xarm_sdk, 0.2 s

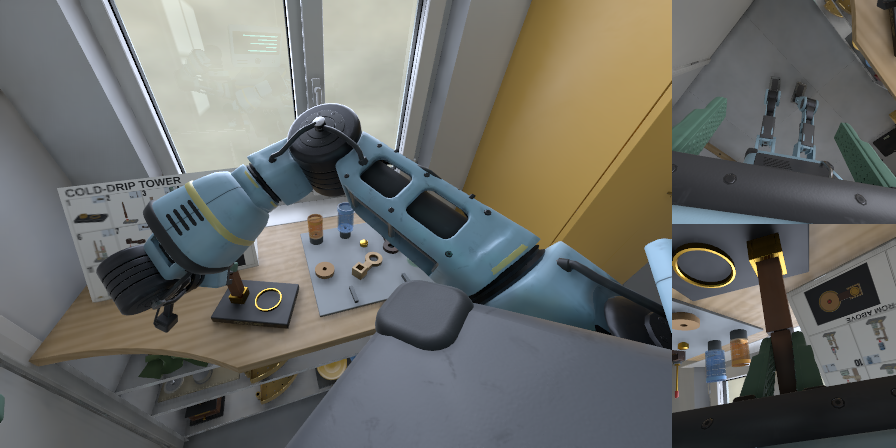R 584 -164 138, 44 -60 -67, 81 59 0, 18. L 348 106 351, 0 0 -100, 0 -100 0, 110. Base. Head -48 36. Camera 162 -65 516, 54 -60 -59, -74 -67 0
right.set_servo_cartesian([583.6, -163.8, 138.4, 179.7, 47.7, 125.9])
right.set_gripper_position(138)
left.set_servo_cartesian([347.6, 105.5, 351.4, 179.9, -0.1, -0.1])
left.set_gripper_position(850)
base.move(0.0, 0.0, 0.0)
head.move(-48.1, 36.0)

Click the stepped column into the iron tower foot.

right.set_servo_cartesian([584.0, -164.3, 126.1, 180.0, 46.4, 126.3])
right.set_gripper_position(2)
left.set_servo_cartesian([349.6, 105.2, 351.5, 179.9, 0.0, -0.1])
base.move(0.1, 0.2, 0.0)
